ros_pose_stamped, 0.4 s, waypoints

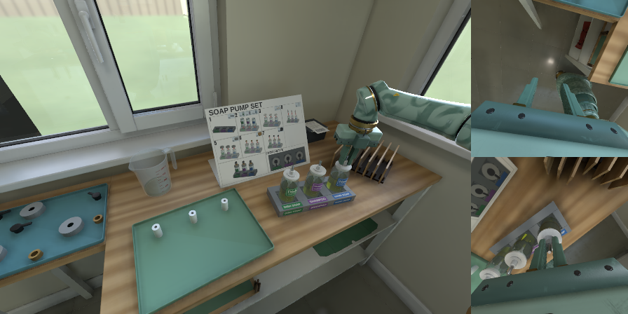R 481 -573 155, 1 1 -100, -53 -85 -1, 12. L 401 403 227, 0 1 -100, -1 -100 -1, 46. Base. Head -24 37. Camera 168 -36 552, 73 -33 -60, -41 -91 0
right_pose: {position: {x: 0.4807, y: -0.5729, z: 0.1548}, orientation: {x: -0.962, y: 0.274, z: -0.002, w: 0.005}}
right_gripper: {position: 0.0123}
left_pose: {position: {x: 0.4012, y: 0.4028, z: 0.2268}, orientation: {x: -1.000, y: 0.003, z: -0.002, w: 0.003}}
left_gripper: {position: 0.0459}
base: {forward: 0.0000, left: 0.0000, turn_left: 0.000}
head: {pan: -0.421, tilt: 0.648}

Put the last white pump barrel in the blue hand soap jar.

right_pose: {position: {x: 0.4812, y: -0.5731, z: 0.1525}, orientation: {x: -0.962, y: 0.274, z: -0.003, w: 0.005}}
right_gripper: {position: 0.0005}
left_pose: {position: {x: 0.4012, y: 0.4029, z: 0.2267}, orientation: {x: -1.000, y: 0.003, z: -0.002, w: 0.003}}
base: {forward: -0.0002, left: -0.0002, turn_left: -0.001}
head: {pan: -0.420, tilt: 0.648}
